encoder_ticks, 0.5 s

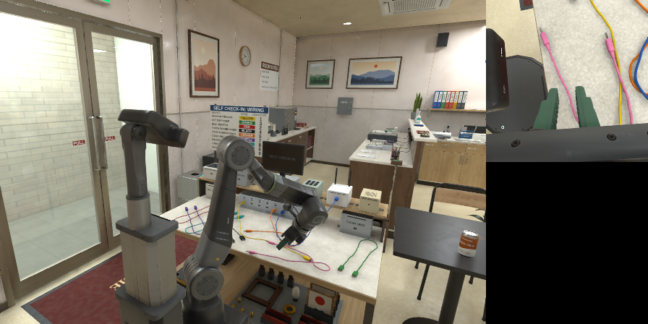R joints 36 22 93 30 85 -128, 369 -158 69, 6 57 -82, 99 -11 0, 21. Torso joints 331. Base. Camera -555 -516 656, 83 50 -24, 51 -86 2
2457,2296,3107,2387,3014,596,21,331,0,0,2048

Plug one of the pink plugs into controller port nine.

2320,2269,3183,2412,3032,526,21,331,0,0,2048
